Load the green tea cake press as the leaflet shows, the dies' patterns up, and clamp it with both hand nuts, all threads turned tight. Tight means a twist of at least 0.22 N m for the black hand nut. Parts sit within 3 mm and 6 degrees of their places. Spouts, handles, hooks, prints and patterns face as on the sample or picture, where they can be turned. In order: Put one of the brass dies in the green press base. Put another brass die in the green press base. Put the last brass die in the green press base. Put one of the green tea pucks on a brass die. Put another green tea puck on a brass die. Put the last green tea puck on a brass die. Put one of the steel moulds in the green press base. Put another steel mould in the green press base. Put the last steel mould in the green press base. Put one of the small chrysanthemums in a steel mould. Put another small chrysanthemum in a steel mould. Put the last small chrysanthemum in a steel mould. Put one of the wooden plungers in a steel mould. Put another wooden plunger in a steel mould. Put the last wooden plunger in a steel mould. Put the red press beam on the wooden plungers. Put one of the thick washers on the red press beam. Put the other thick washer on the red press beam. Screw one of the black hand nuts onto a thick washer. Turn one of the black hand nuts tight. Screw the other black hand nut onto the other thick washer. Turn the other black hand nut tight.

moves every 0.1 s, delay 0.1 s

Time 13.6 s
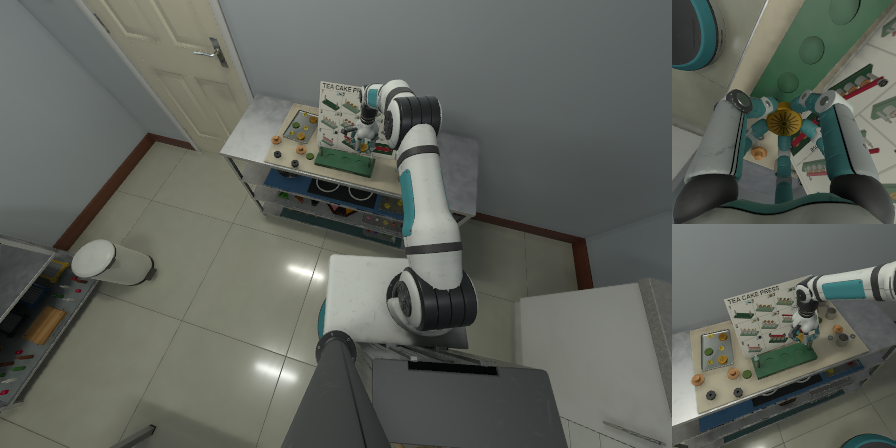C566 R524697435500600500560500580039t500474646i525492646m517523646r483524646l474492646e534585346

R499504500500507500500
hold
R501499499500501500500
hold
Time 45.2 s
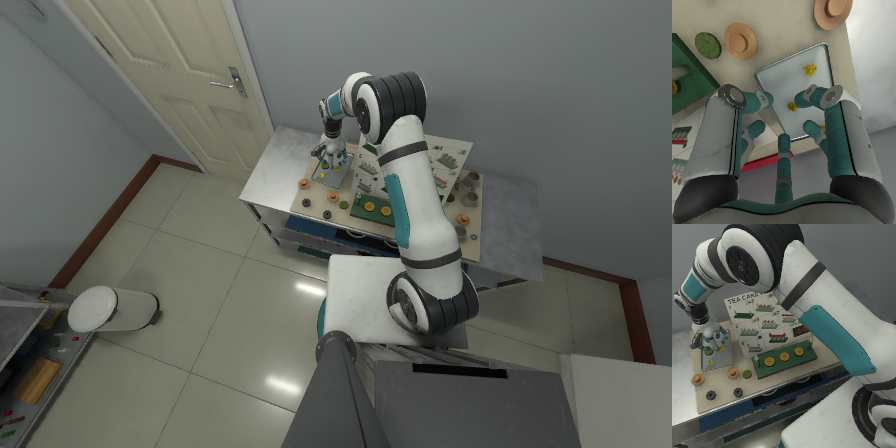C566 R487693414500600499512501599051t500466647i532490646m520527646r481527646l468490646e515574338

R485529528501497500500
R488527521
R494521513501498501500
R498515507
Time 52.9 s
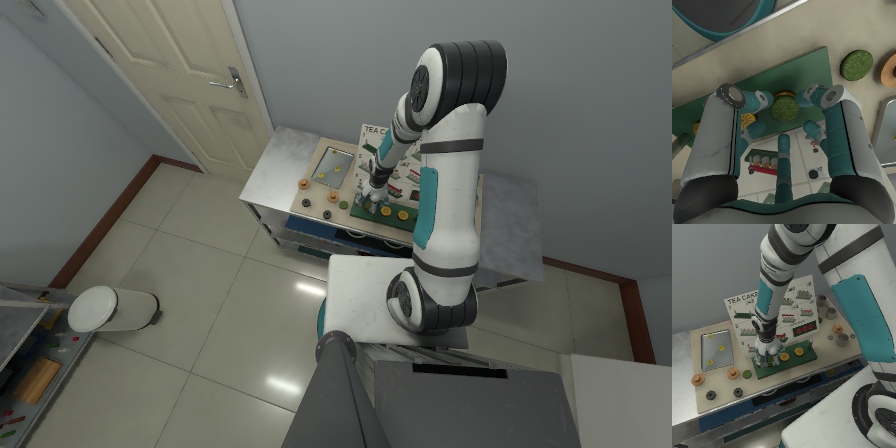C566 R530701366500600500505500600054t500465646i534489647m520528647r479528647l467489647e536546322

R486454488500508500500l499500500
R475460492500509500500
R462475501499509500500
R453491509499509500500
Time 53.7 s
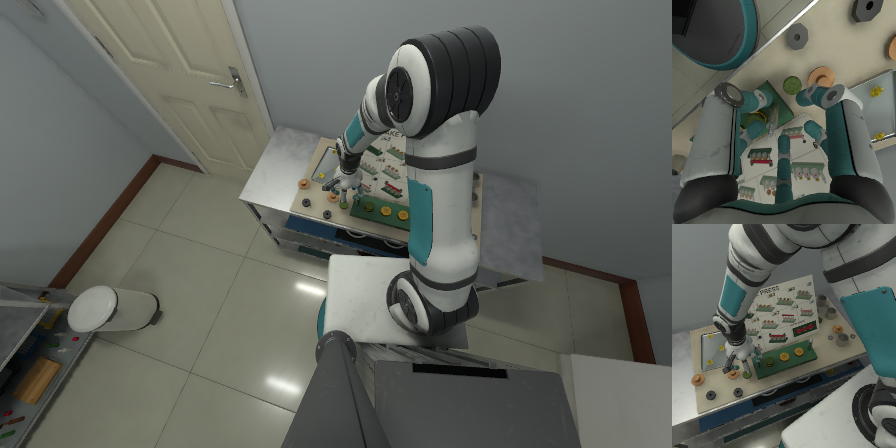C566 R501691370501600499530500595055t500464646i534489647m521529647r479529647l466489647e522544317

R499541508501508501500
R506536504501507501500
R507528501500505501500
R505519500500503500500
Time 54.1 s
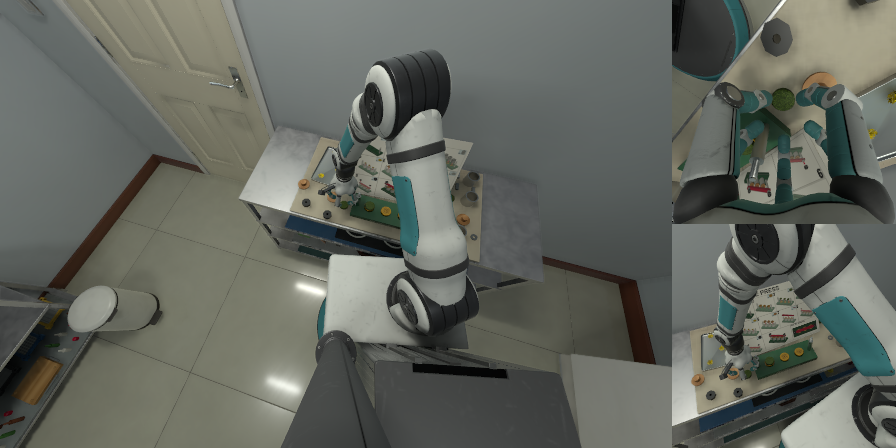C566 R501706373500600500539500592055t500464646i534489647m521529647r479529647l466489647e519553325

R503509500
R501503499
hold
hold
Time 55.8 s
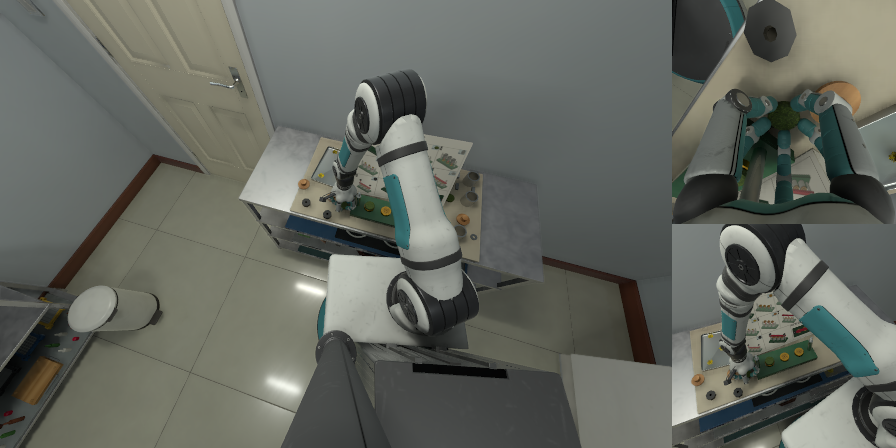C566 R502719373501600500541500591037t500474647i525492647m515521648r485521648l477490646e517564333

Rt500505497i492503496m495492495r506492495l506504497
hold
Rr504494497
Ri493501498m497496499r502497499
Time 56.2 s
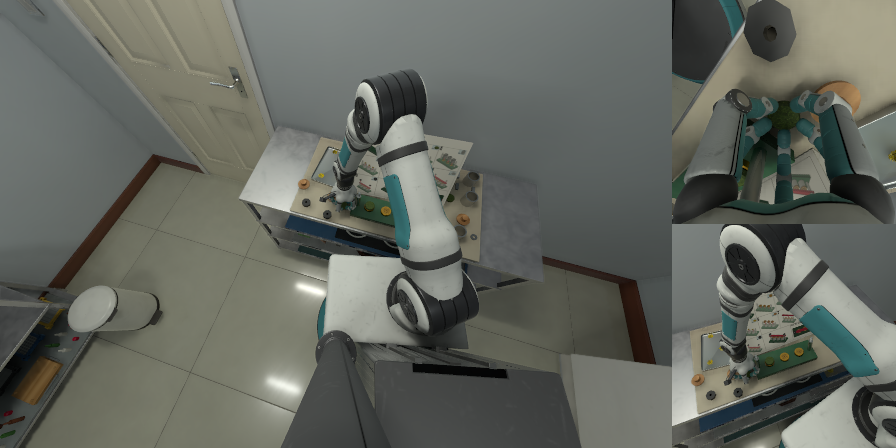C566 R502719373501600500541500591031t500475645i524493646m514519645r487518645l479492645e517564333

R501499499500500500500m498497499l505501498
Ri494499498
hold
Rt500501500i495501497m498496498r502497498l504502498
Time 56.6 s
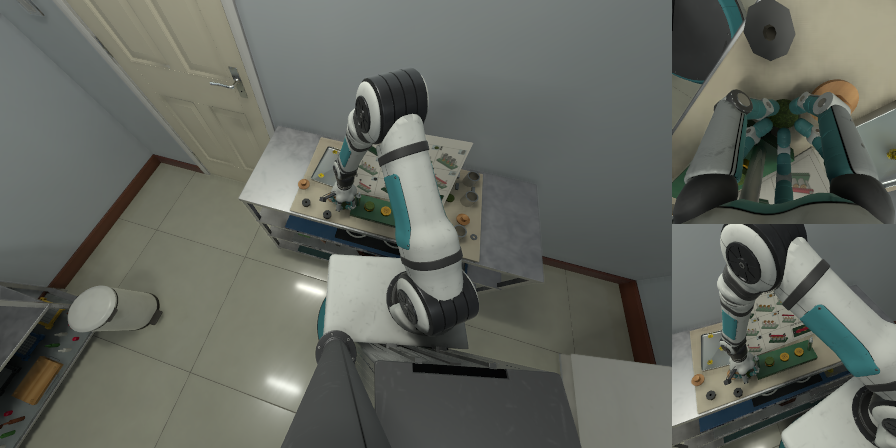C566 R502719373501600500541500591028t500477644i523493646m513518645r487517645l478492645e517564333

R501499499t500501500m497496498r503496498l505502498
Rt500502500i493503497m496495498l506503498
Rt500503499i492503497m496494497r504494497l508503497
Rt500504498i491503496m495493496r505494496l509503496
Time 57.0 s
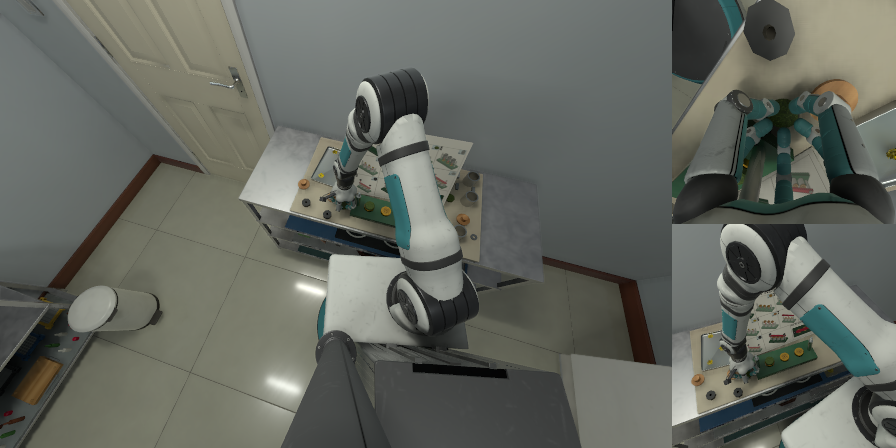C566 R502718373500600500541500591027t500477645i522492645m512517645r488517645l478493645e517563333

Rt500505498
R501502498t500503498i493503496m497495496r503496497l507502496
R501506497500499501500t500496501i500500499m503503500r496505501l499499499
R502507497t500487503i509496502m510513504r490513505l491496502
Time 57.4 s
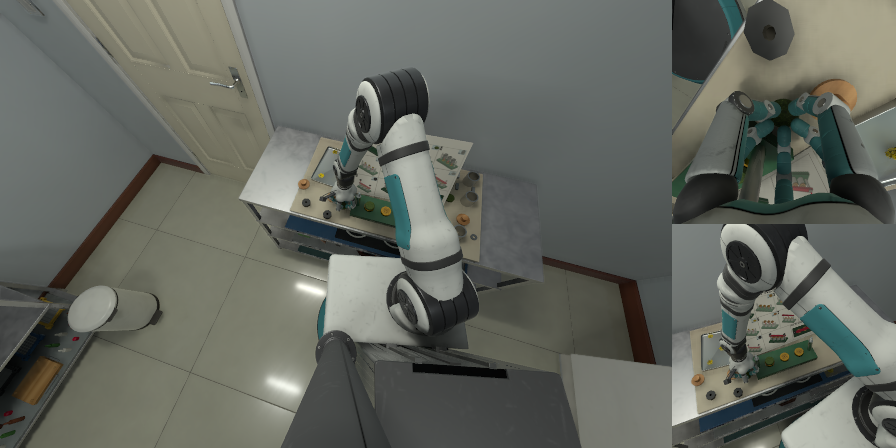C566 R502718374500600500541500591017t500481643i521494644m509512642r491512642l479495644e517564333

R502506498500501500500t500487503i511495503m510514505r489515505l489495503
Ri510496502m510514505r489515505l490496502
R502505498500499500500t500496501m511515506r488516506l490496502
Ri502499500m507510503r490514505l491497502
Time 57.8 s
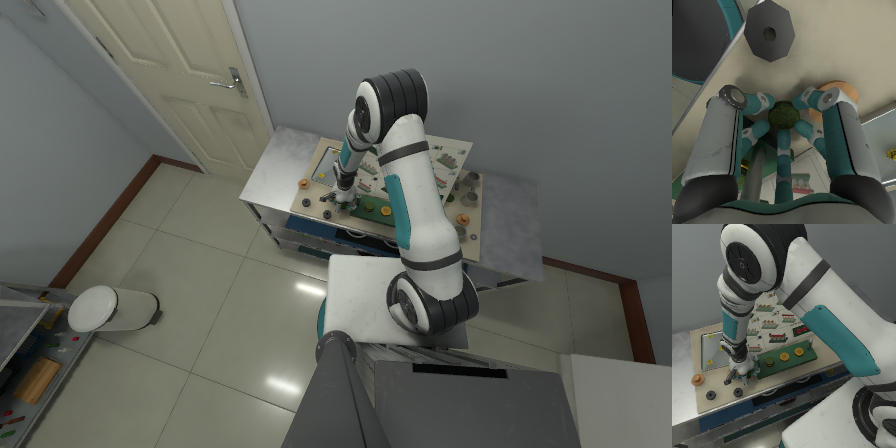C566 R502719374500600500541500591039t500468646i530490646m515521644r486519643l473491645e517564333

R502504497500500501500m501502500r498503501l489497503
Rm499498500r502498500l487498504
Rr503496499l487498504
Rm499498500l486497504
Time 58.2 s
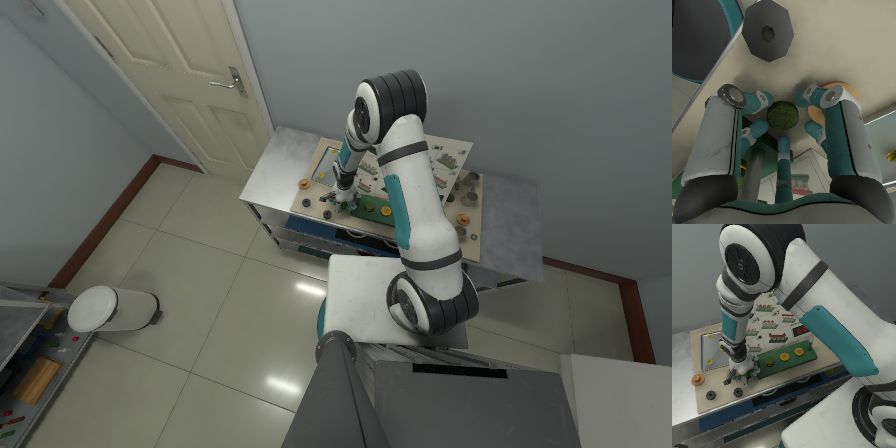C566 R502719374501600500541500591056t500466647i532489646m521529647r478530647l473490644e517564333

Rl485497504
R503496496501500501500l484497504
R503484496l483497504
R503477497l484498504
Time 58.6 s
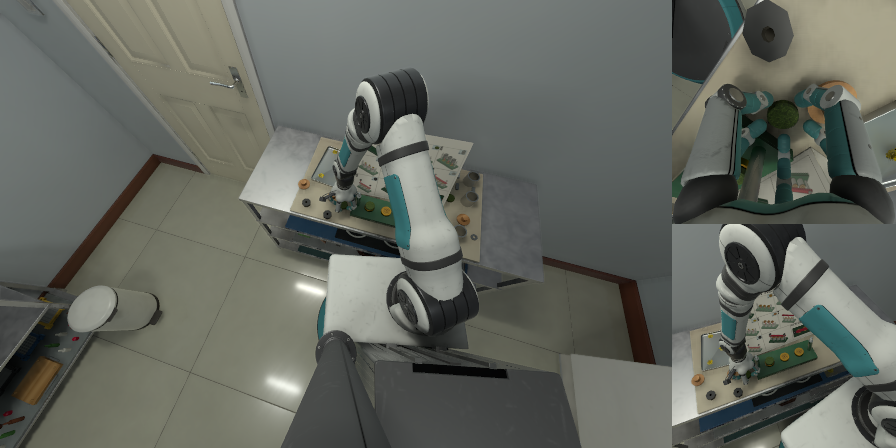C566 R502718373501600500541500591052t500466647i532489646m520528647r480528646l468489646e517563332

R502477498
R501485499l504501499
R500493499l510502497
R500497499l511502497
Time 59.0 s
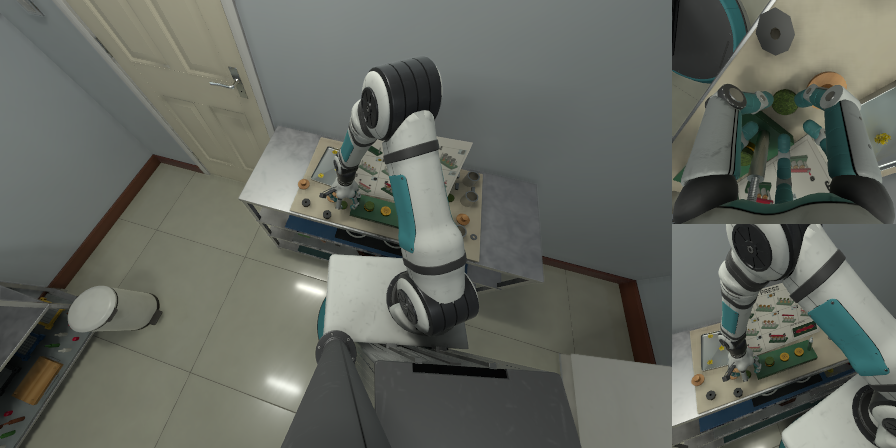C566 R502710373500600500541500591052t500466647i532489646m520528647r480528646l461488648e518557328

hold
hold
R501501499
R500512499
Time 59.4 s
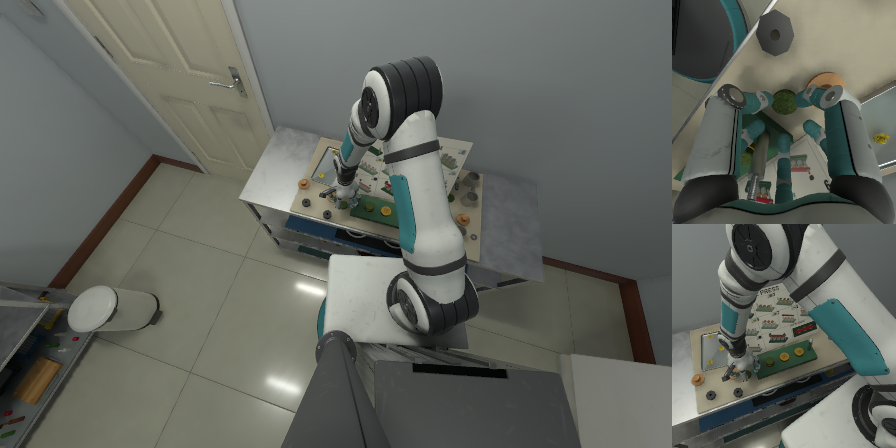C566 R502710373500600500541500591052t500466647i532489646m520528647r480528646l467489646e518557328

R499523499500501500500t500502500i499501500m498498500r501499500l501500500
R499524499t500506500i496502500m496495500r503496500l504501500
R500518500
R501509499500499500500t500506500i496501500m497495500r503496500l504502500
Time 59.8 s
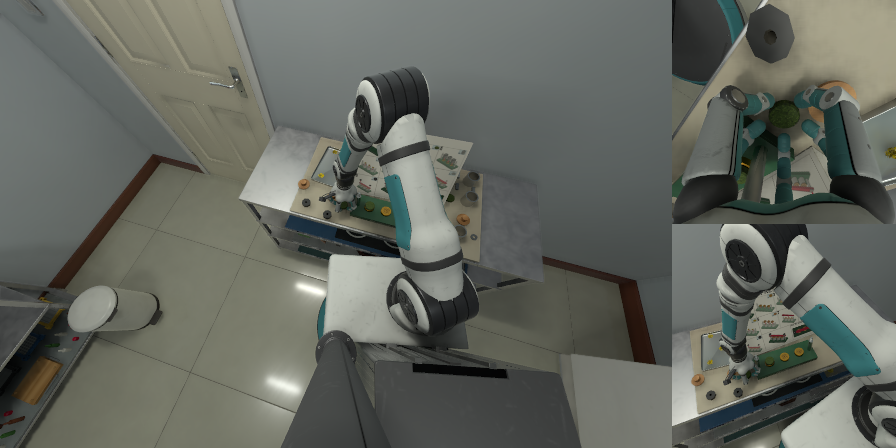C566 R501719373500600500542500591046t500469647i531490646m518525647r481526647l471490646e517563332

Rt500506500i496501500m496495500r503496500l502502501
Rt500506500i496501500m496495500r503496500
Rt500501499i496501500m499499499r500499500l497501501
Rt500500499i496501500
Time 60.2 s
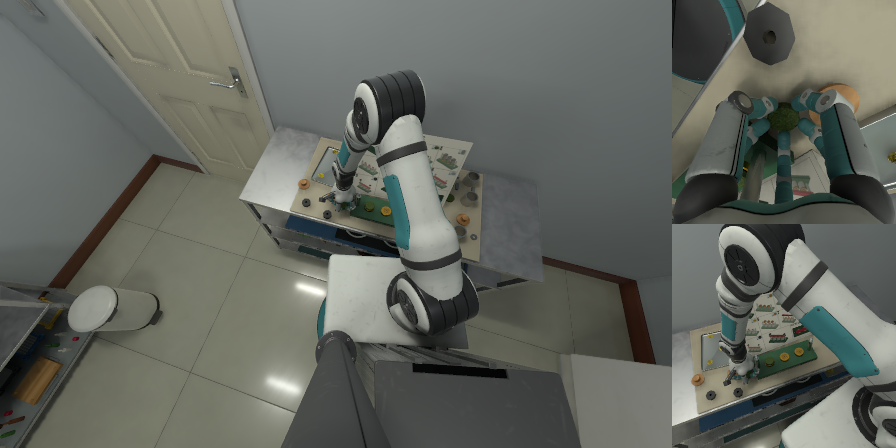C566 R501719373501600499541500591037t500474648i526492646m516521648r484523647l475490646e516564333

Ri496501500
Ri495502500
Rt500504498i497501498m497496498r503496498l501502499
Rt500507497i493502496m494492496r506493496l505504498
Ri494502496
Rt500505498m495494497
R502502498501500501500
hold
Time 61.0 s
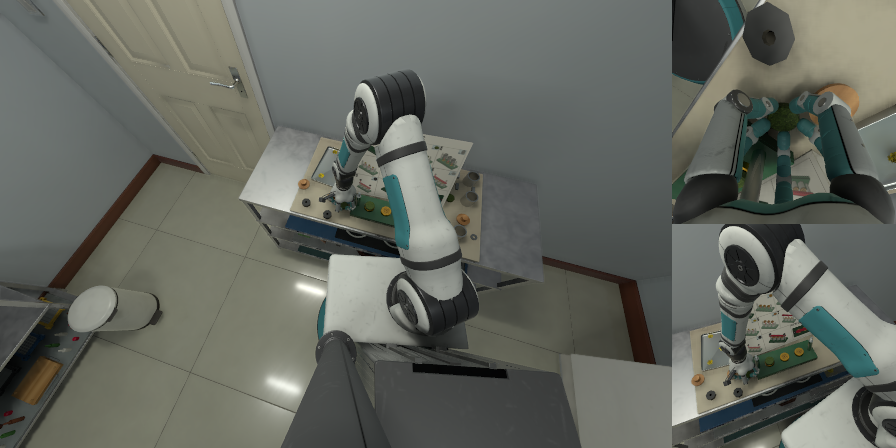C566 R501719373501600500541500591036t500475646i523492646m515521646r484522646l476490645e516564333

Rt500504499i496502498m496495498r503495498l503502499
R502501499500501501500t500501500i499501500m499498500r501498500l501501500
R502499499t500499500i501500500m500501500r499500500l499500500
R502499498501501501500r500501500
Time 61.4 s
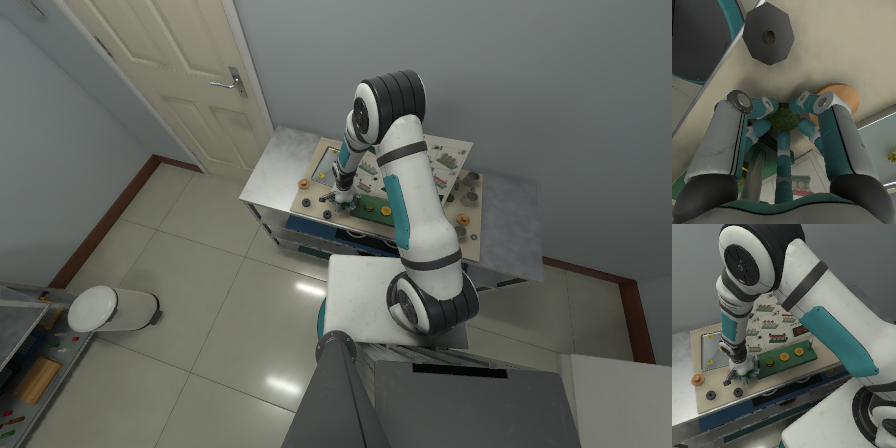C566 R501719373500600499542500591037t500474647i523492646m516521647r484522646l476490645e516564333

R501499498501501501500t500499500i501500500m500501500r499501500l499500500
R500499496500502500500t500499500m500501500r499501500l498499500
R498499494500502500500t500498500i501499500m501501500r499501500l497499501
R496499493500503500500m501501499l497499500
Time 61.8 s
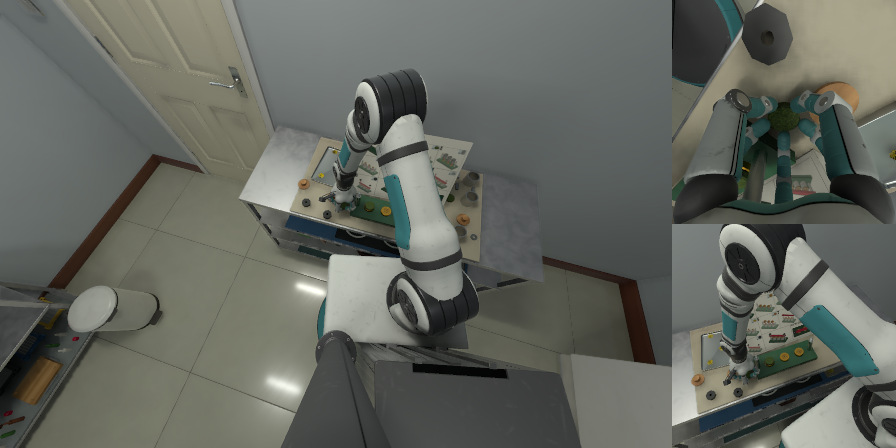C566 R501719372500600500544500590040t500473646i525492646m516522647r483523646l475490645e516564332

R495499493500504501500
R495499493500505501500l500500499
R496500494501504500500l501500500
R498501496t500499500i502500500l501501501
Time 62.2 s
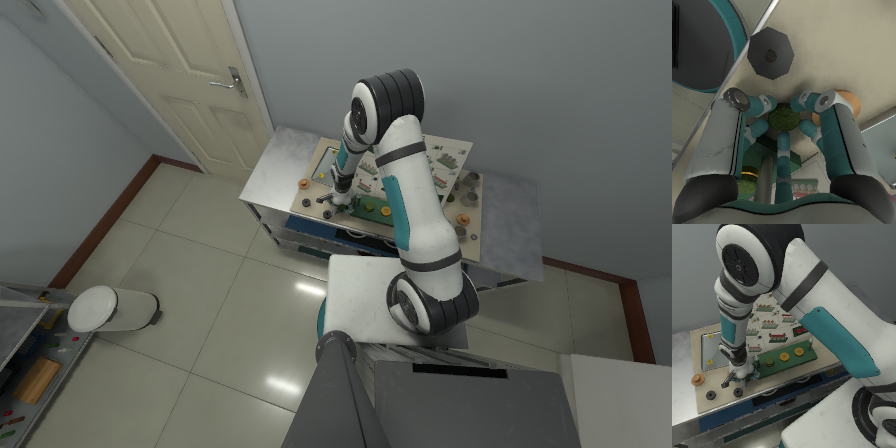C566 R499719370500600500549501587042t500472646i525491646m517523646r482524646l473490645e515563332

R500502498500501500500m500501501l500501501
R501502499
hold
hold
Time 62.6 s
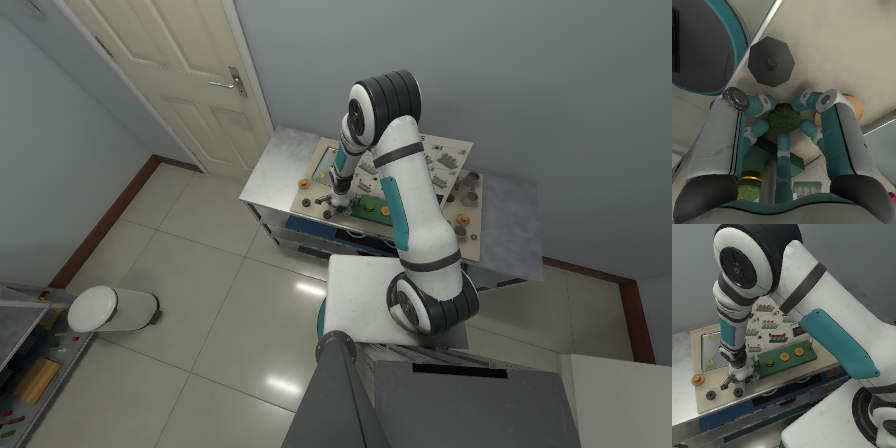C566 R498720369500600500551500586043t500471646i527491646m517524647r482524646l474490646e514564332

Rt500501500i499500500m499498500r501499500l499501501
Rt500505500i496501500m497496500r503496500l502502501
Rm497496500l503502501
Rt500505500i496501500m500499500r501499500l504502500
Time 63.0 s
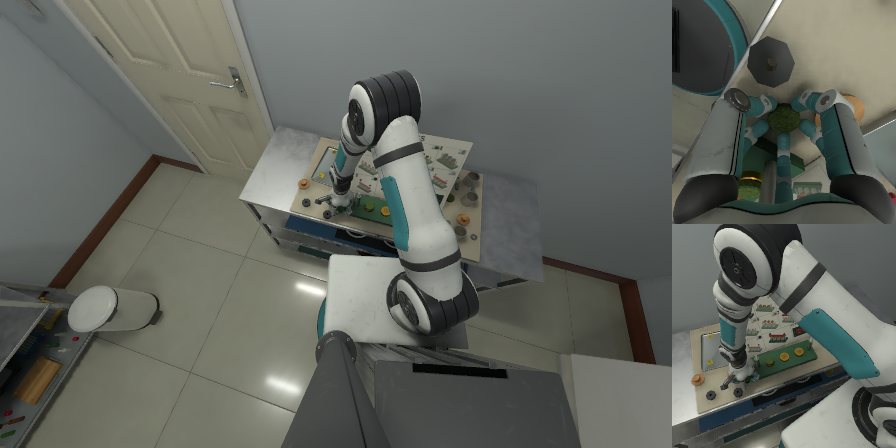C566 R498720369500600500551500586039t500473647i526492647m516522647r483523647l474491647e514564332

Rt500502499i497501499m497496498r503497498l504501498
Rt500505497i493502496m494492495r506493496l508503496
Rt500508496i488504494m491488493r508488494l512504494
Rt500508496r507489494
Rm492490495
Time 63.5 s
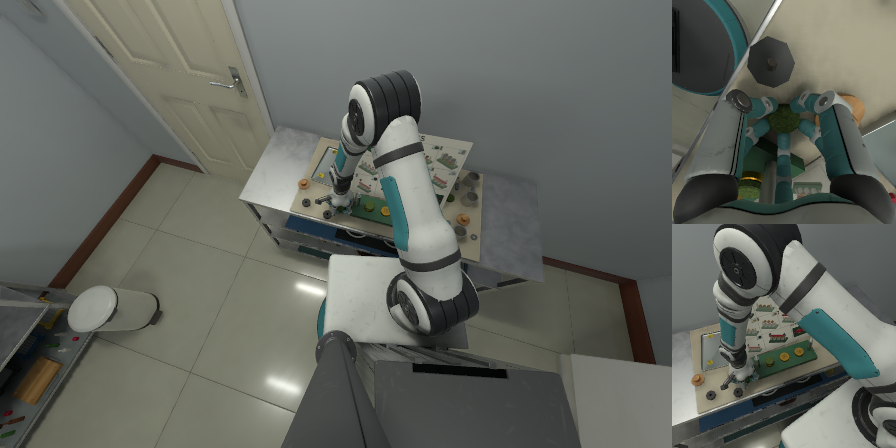C566 R498720369500600500551500586037t500474646i524492646m515521646r484521646l475492646e514564332

Ri490504495r508491495
R501499499500499500500
hold
R501499499500500500500
R501499499500501500500
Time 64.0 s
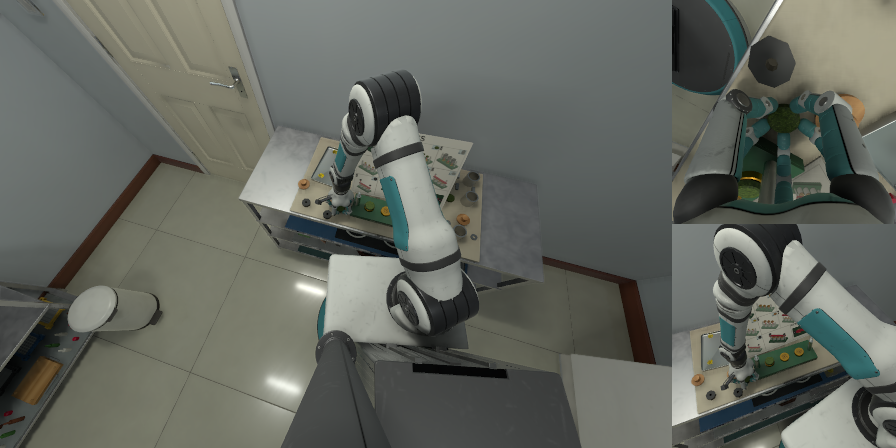C566 R498720369500600500550500587037t500474646i524492646m515521646r484522646l475492646e514564332

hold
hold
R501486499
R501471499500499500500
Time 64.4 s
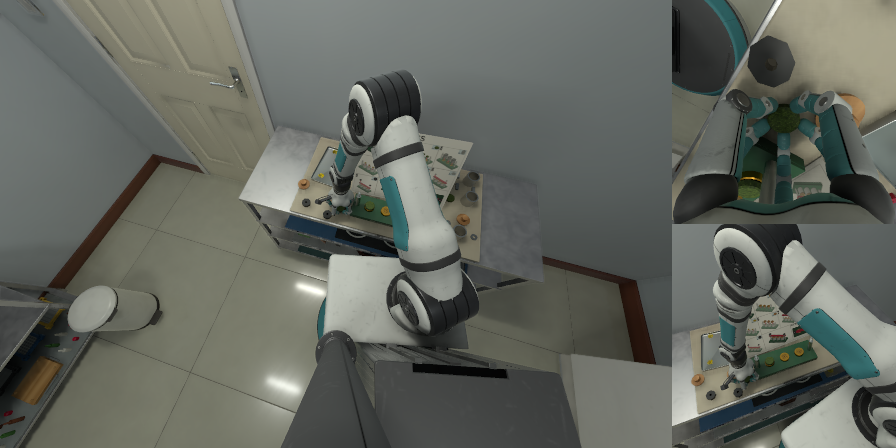C566 R498720369500600500551500586037t500474646i524492646m515521646r484522646l475492646e514564332

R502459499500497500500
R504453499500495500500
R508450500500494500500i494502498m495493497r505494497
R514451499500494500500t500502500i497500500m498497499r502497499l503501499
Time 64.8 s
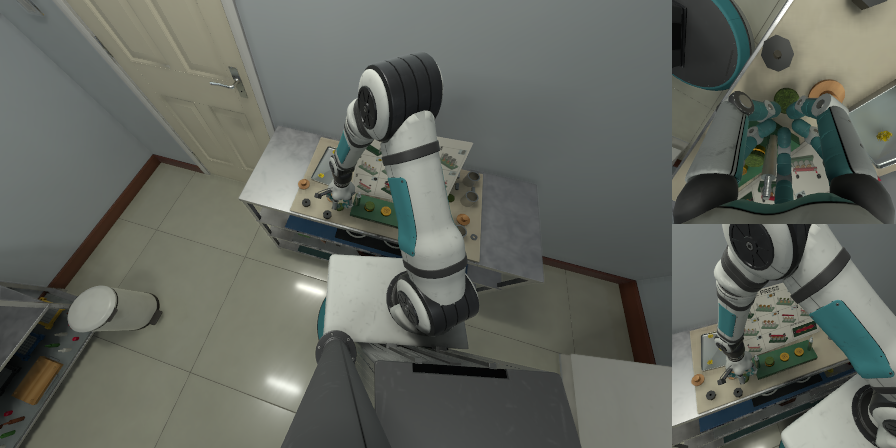C566 R499702369500600500546500589018t500481643i515496641m509513642r491514642l485495642e519549321

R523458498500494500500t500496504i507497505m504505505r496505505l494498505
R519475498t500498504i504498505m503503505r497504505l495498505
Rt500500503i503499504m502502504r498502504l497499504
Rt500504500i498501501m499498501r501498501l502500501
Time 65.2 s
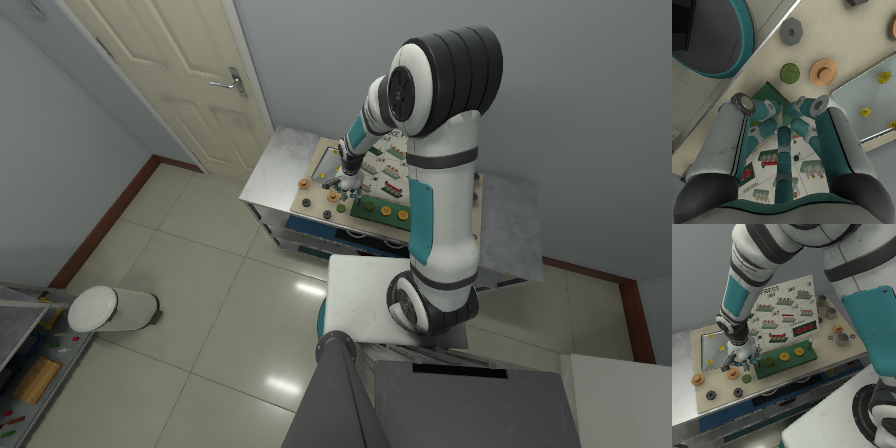C566 R506688369500600501540500592023t500479646i518494645m511515645r489516645l482494645e525541314

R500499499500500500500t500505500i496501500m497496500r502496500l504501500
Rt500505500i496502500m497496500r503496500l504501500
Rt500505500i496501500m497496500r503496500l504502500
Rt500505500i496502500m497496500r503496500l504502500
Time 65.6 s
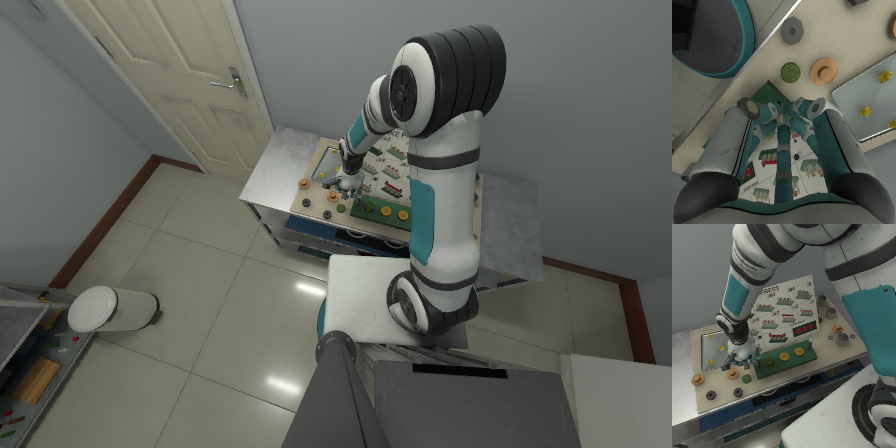C566 R506688369500600500540500592014t500485647i515495647m509511647r491513647l485495646e525541314

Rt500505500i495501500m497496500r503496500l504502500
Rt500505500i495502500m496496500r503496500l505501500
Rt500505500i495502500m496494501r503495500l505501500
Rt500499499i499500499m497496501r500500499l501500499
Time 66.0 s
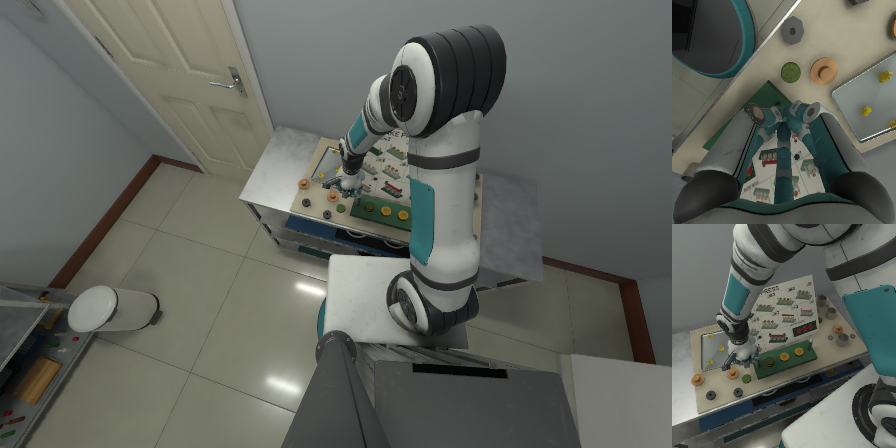C566 R506688369500600500540500592006t500490647i512496648m506509648r493510648l488496647e525541314

R495492498t500495499i503499499m503504498r498503499l497499499
R488487496t500491498i506498498m506508497r496506498l494498498
R482499494t500490499i509498499m507510497r495508499l491497499
R479519493t500489500i511497500m508511499r494509500l489496500
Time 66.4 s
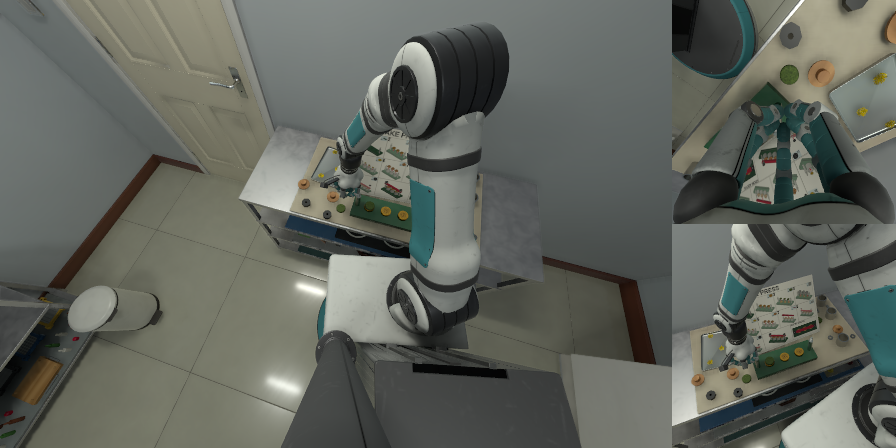C566 R504685368500600500540500592011t500485647i514495647m507510647r491511647l486496646e524540312

R486535496500501500500t500489501i512496501m508511500r493510501l488496501
R495541499t500488500i512496500m508511500r493510500l488496500
R501538500t500488500i511496500m507510500r493510500l489496500
R503531499i508497500m505507500l492497500
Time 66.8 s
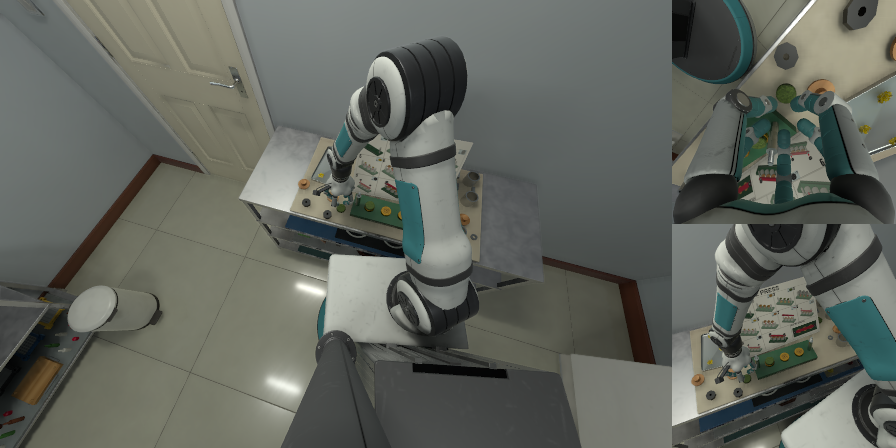C566 R498698367500600500541500591040t500472647i527491647m516522646r484522647l473491646e518547319

R503522499
R502515499r498502500
R501508499
R500503499
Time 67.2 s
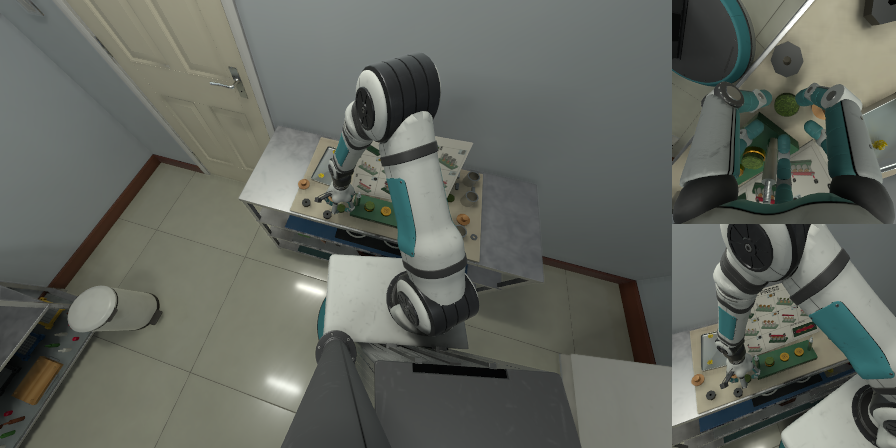C566 R498709367500600500541500591056t500463647i534489647m521529646r479529647l466489646e516555325

hold
R501499499
hold
hold
R501511500500501500500
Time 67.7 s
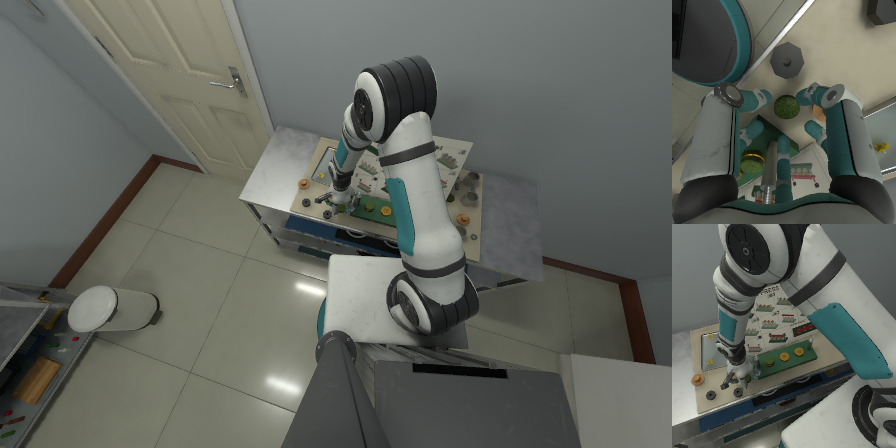C566 R498710367500600500541500591057t500463647i535489647m521529646r478529647l466489646e515555326

R502523500t500502500i498501500m499499500r501499500l501501500
R502525499t500505500i495502500m497496500r503496500l504502500
R501518499i495502500
R501508499500499500500t500505500i495502500m497496500r503496500l504501500
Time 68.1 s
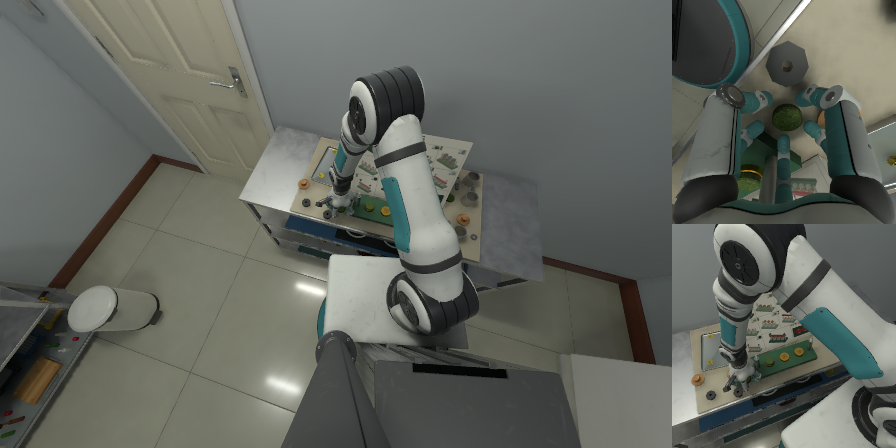C566 R498719367500600500542500591052t500466647i532490647m520527646r480527647l467490646e514561330

Rt500505500i495502500m497496500r503496500l504501500
R501499499t500505500i495502500m497496500r503496500l504501500
Rt500505500i495502500m497496500r503496500l504502500
Rt500505500i494502500m497496500r503496500l504502500
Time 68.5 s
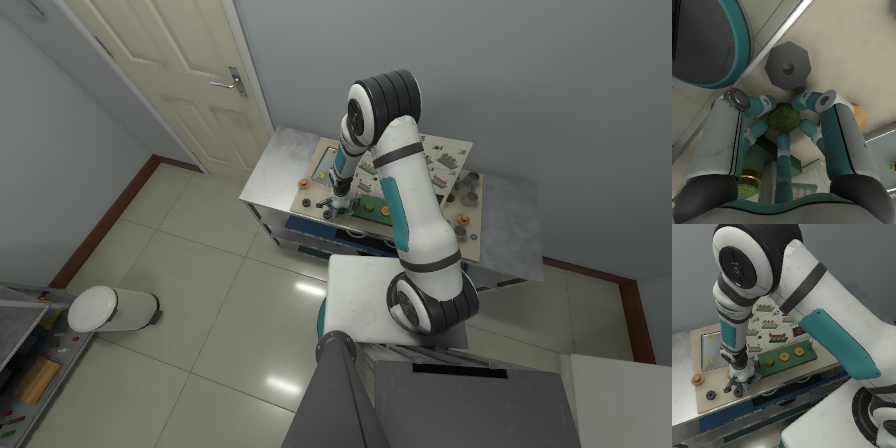C566 R498720367500600500541500591041t500472647i526492647m517523647r483523647l472491646e514563331

Rt500499500i499500500m500500499r501500500l504501500
Rt500502499i497501499m499498499r502498499l502500500
Rt500505497i492502496m496494497r505494496l506502497
R501500499500501500500t500509496i488504494m493490495r507490494l510503495
Rt500510496i486504493m492489494r508488494l512504494
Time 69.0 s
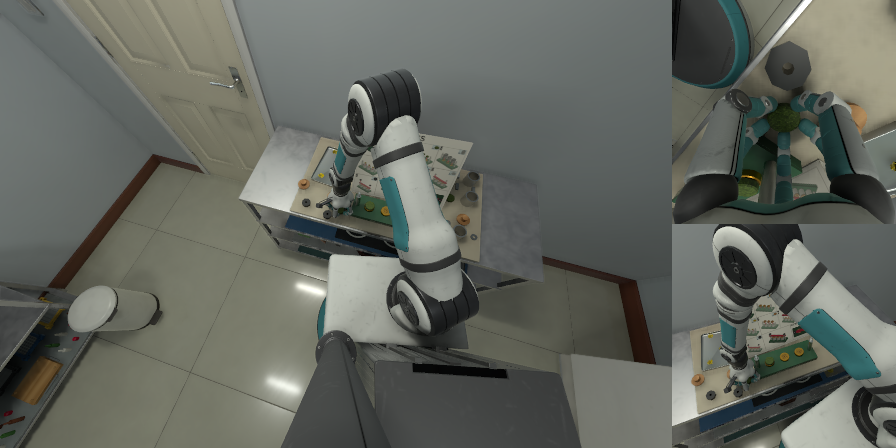C566 R498720367500600500541500591037t500474646i525492647m516521646r484522646l475492646e514563331

Rr508489495
Ri487504494m492490495
R501496499
R501485499
R501473499500499501500
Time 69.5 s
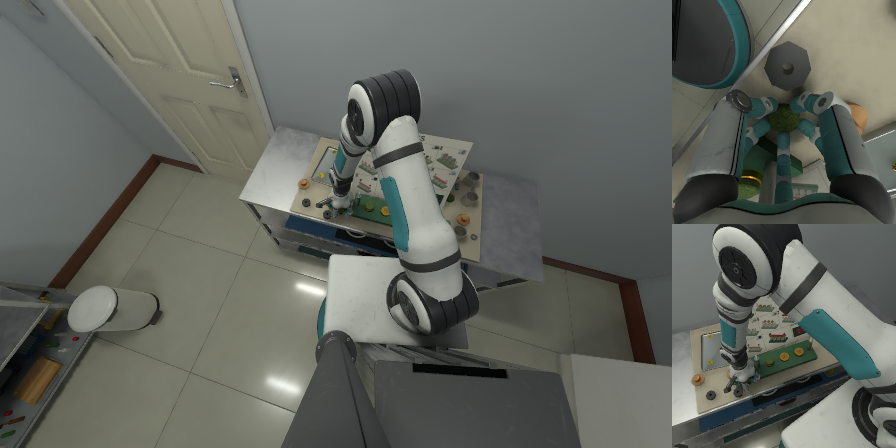C566 R498720367500600500542500591036t500474646i524492646m516521646r484521647l475492646e514563331

R502461498500497501500
R504453497500495500500
R507450496500494500500
R513451495500494500500
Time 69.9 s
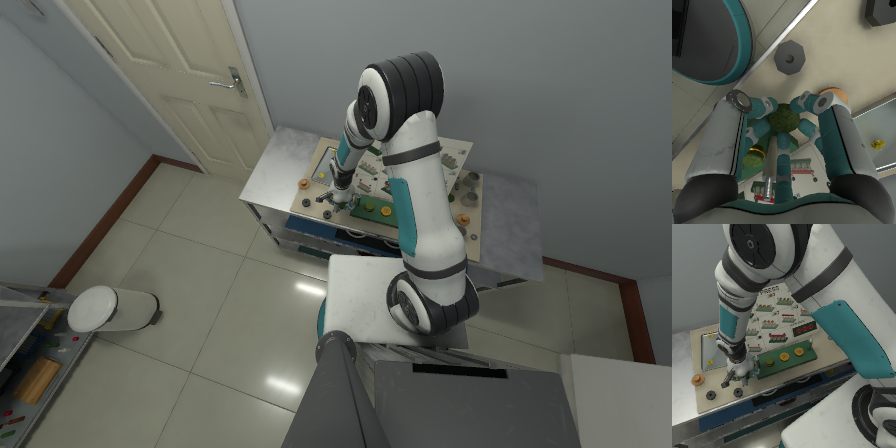C566 R499702366500600500537500593036t500474646i524492646m515521646r484521647l475492646e519548320

R524458493500495500500
R535467491500495499500
R544478493499494499500
R549487495499494500500
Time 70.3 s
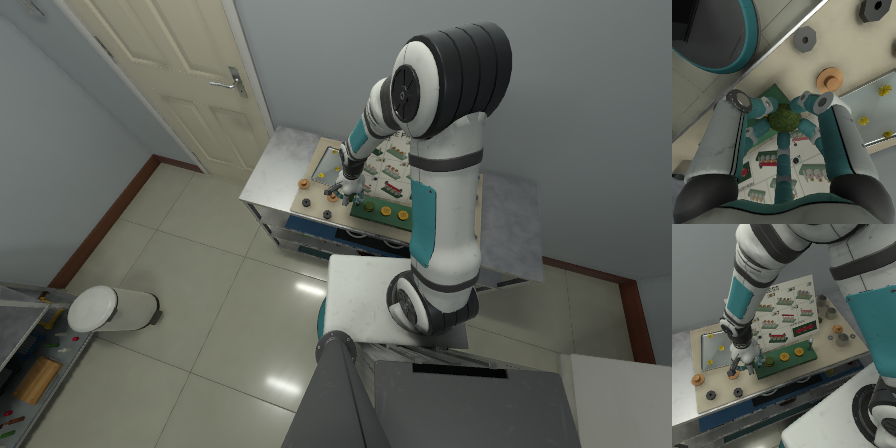C566 R511686364500600500529500596036t500474646i524492646m515521646r484521647l475492646e529537310

R551494496500495500500
R551499497500495499500
R550505498500494499500
R546512499500495500500
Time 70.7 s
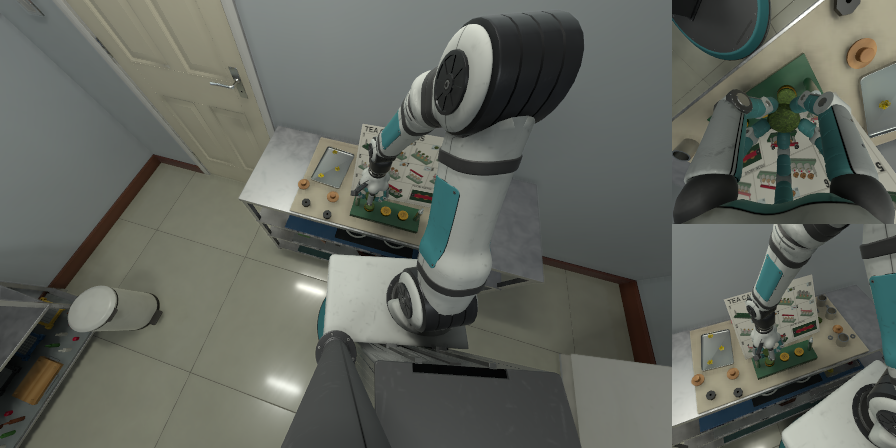C566 R529684363500600500522500598036t500474646i524492646m515521646r484521647l475492646e537535308

R538518499500496500500
R528521499500496499500
R517518499500497499500
R509514499501498499500
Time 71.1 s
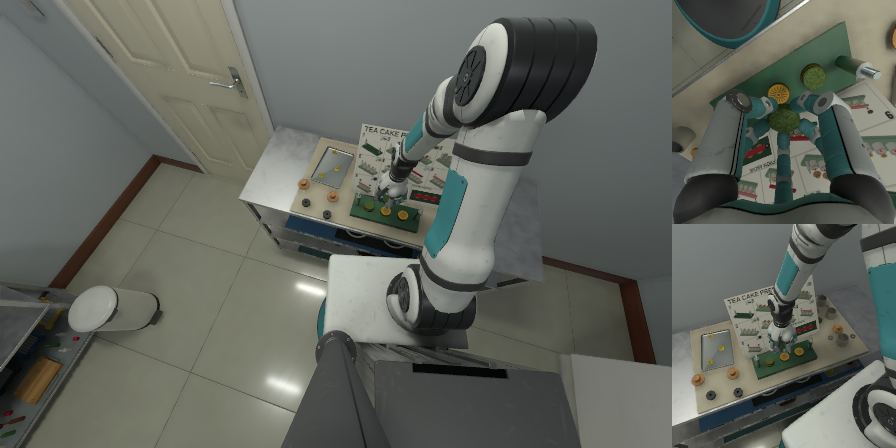C566 R546692363500600499514501599036t500474646i524492646m515521646r484521647l475492646e545540315

R504508499i488505495r509490494
hold
R500500499500500500500
hold
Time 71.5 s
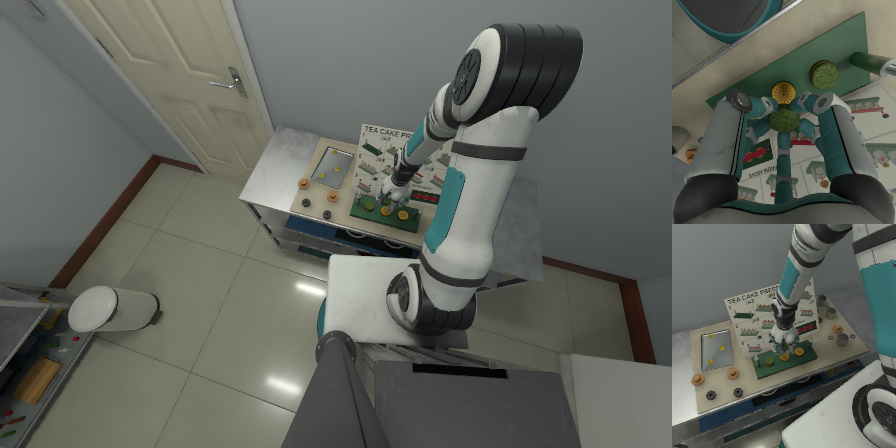C566 R548695363500600500513500599036t500474646i524493647m516521646r484521647l475492646e545541317

hold
hold
R501513499
R501527499
R501532499
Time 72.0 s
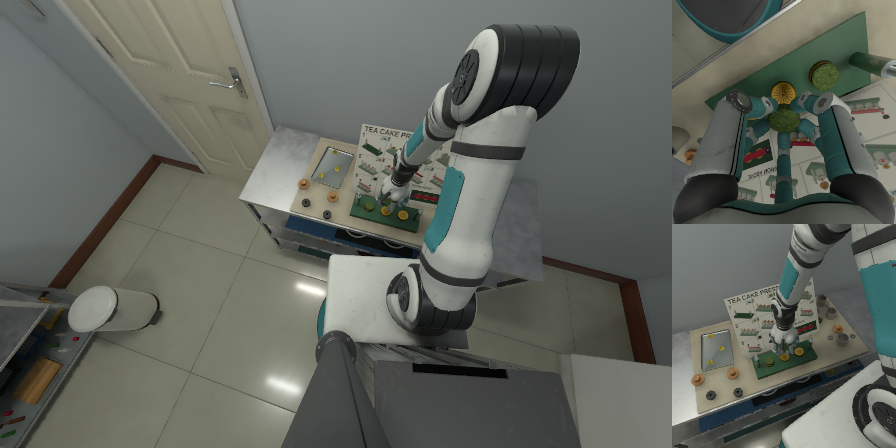C566 R548697363500600500513500599036t500475646i524493647m516521646r484521647l475492646e545543319

R500529499
R500522499
R501515498
R501507498
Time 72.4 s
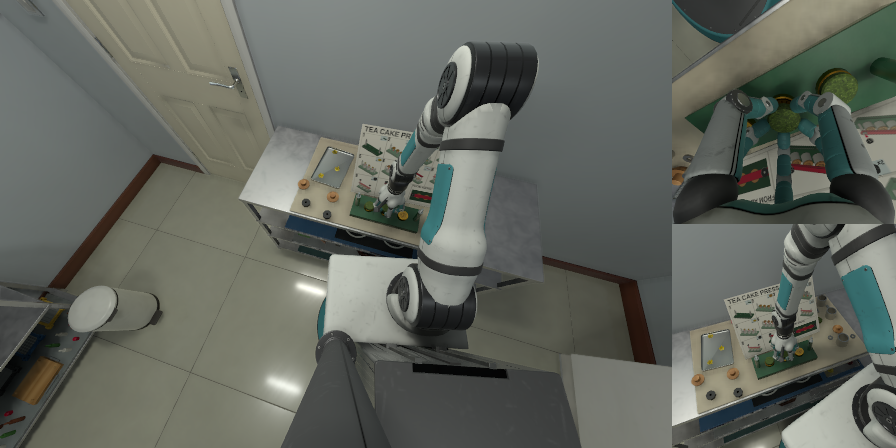C566 R548710363500600500513500599036t500475646i524493647m516521646r484521647l475492646e546552328

hold
hold
hold
R501499500500499500500t500504498i494502497m496495497r504495497l505502497
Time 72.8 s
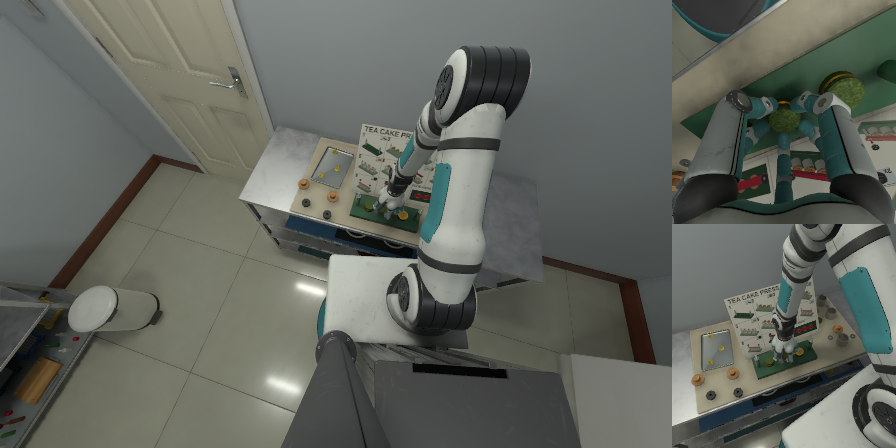C566 R548712362500600500513500599036t500475646i524493647m516521646r484521647l475492646e546553329

Rt500501500i499500500m500499500r500499500l501500500
Rt500499500i501500500m500501500r500501500l499500500
Rm500501500
Rt500499500i501500500m500501500r500501500l499500500
